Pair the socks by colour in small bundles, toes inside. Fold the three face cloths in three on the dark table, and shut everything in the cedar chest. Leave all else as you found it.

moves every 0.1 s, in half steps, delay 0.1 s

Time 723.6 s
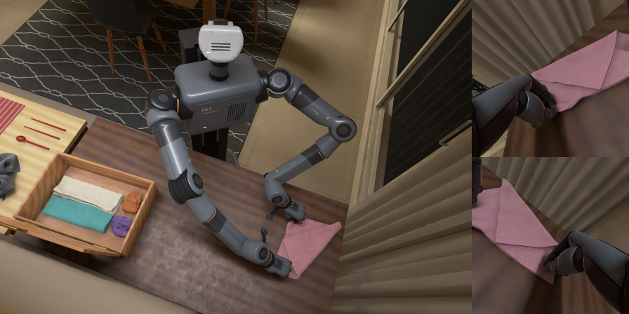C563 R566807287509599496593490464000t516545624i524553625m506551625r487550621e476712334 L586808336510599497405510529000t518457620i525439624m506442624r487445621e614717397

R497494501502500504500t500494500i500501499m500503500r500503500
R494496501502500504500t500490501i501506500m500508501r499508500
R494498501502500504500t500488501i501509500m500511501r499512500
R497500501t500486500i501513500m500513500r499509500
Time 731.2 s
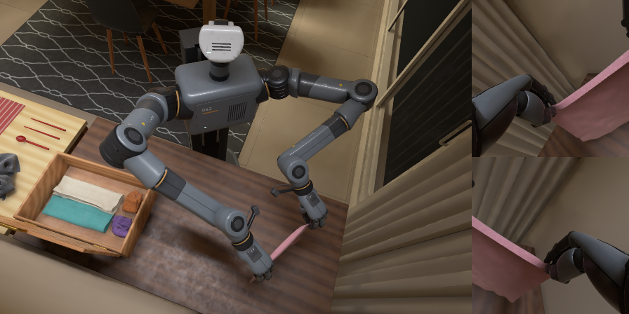C563 R535739278515597481560476424000t517544621i525559625m506556625r487551621e437662342 L580739314515597482440524576000t518456621i525439625m506442624r487447621e619684408

R460486499500518500500e465508505 L479484467498520499500
R458486498502520501500e470502509 L477486465500520500500
R456486497502520501500e475496512 L476488464500520500500
R455488499499522502500e477492513 L474490460499522502500
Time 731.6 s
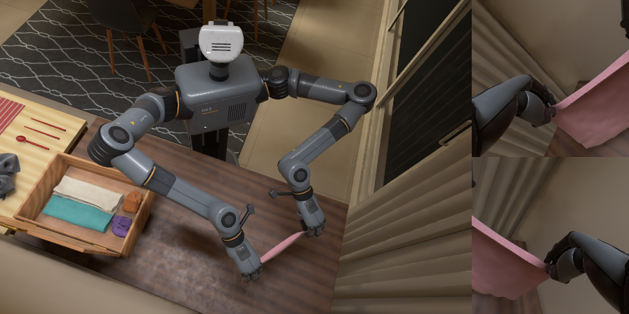C563 R526736278512597480549476416000t516544621i525558625m506556625r487551621e429663344 L575735306512597479451524584000t518456621i525439625m506442624r487447621e617683404

R455492499499522502500e479494513 L474490460499522502500
R458494498500520500500e481496511 L476492464500520500500
R462498499500518500500e479506505 L478496468498518499500
R471498500500514500500e482510502 L484498474497514501500
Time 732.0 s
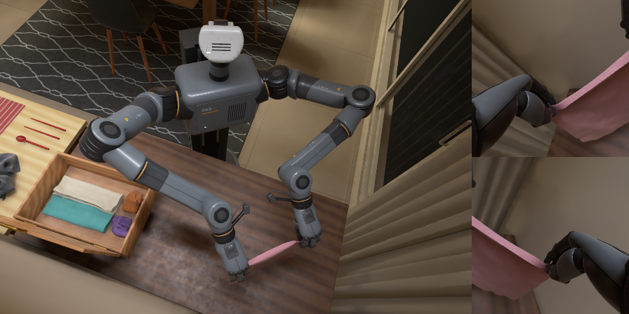C563 R516734277509597477535476409000t516544621i524558625m506556625r487551621e424662346 L570734298509597478465524591000t518456621i525439625m506442624r487447621e615684400

R481500499500508500500e486512500 L490500483499508502500
R493498500500504500500e493506500
hold
hold
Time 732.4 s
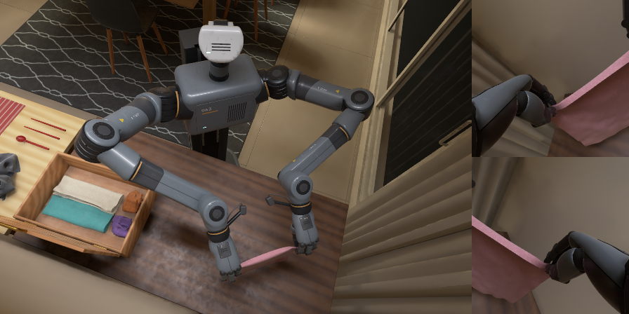C563 R513734277508597477530476408000t516544621i524558625m506556625r487551621e422664346 L567734294507597477470524592000t518456621i525439625m506442624r487447621e614684399

hold
L500500500
hold
R497500501
hold
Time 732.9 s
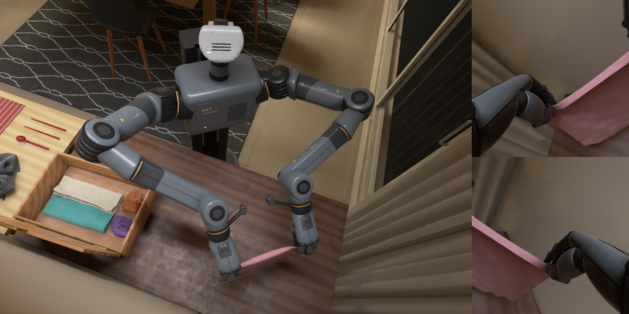C563 R513734277508597477530476408000t516544621i524558625m506556625r487551621e422664346 L567734294507597477470524592000t518456621i525439625m506442624r487447621e614684399

hold
hold
hold
hold
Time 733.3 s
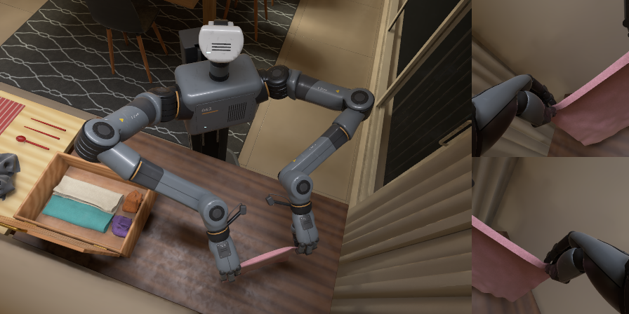C563 R513734277508597477530476408000t516544621i524558625m506556625r487551621e422664346 L567734295507597477470524592000t518456621i525439625m506442624r487447621e614684399

hold
hold
R498506506 L498506506498502499500
R497516512497498501500 L497516512
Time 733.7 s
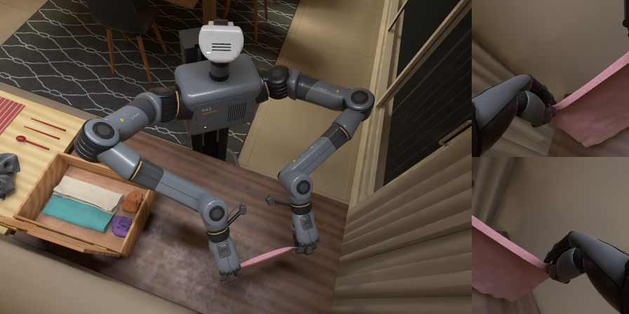C563 R513734277508597477530476408000t516544621i524558625m506556625r487551621e422664346 L567734295507597477470525592000t518456621i525439625m506442624r487447621e615684399

R495528518496496499500 L495526518498504499500
R493536524497496498500 L492536523496504499500
R491542528498496499500 L490542529496504499500
R490544532498498499500 L490544532e509514511
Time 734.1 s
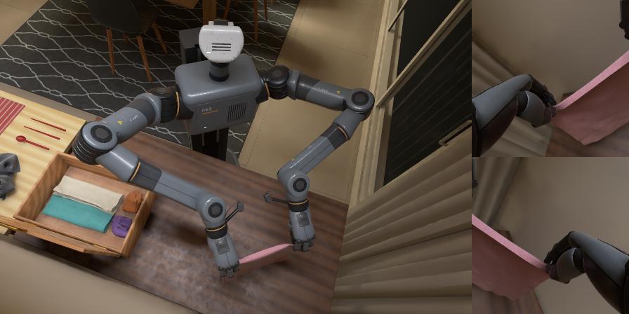C563 R512740281509596475532473409000t516544621i524558625m506556625r487551621e419668345 L566740299507596474473527592000t518456621i525439625m506442624r487447621e617688402

R491546535 L489544534500502500500e508510510
R489546534 L488544535
R488544535502498501500 L488544535502500501500
R488542535e495512497 L488544535
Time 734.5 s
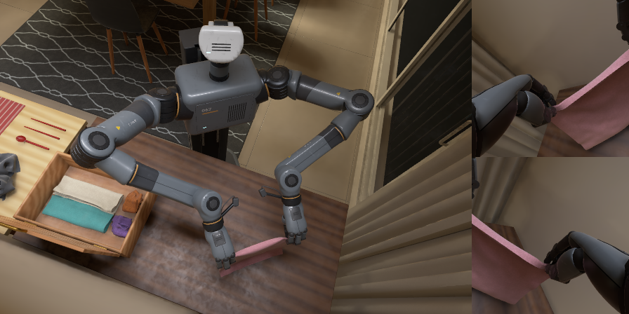C563 R510749288509596474532473409000t516544621i524558625m506556625r487551621e417672344 L564749305507596473474528592000t518456620i525439625m506442624r487447621e618690403

R490542537503500502500 L490544537504500501500
R490542537504500501500e492524494 L490542537
R489544538504500501500e482538495 L489542538504500501500
R487542537504500501500e488532497 L487542537504500501500
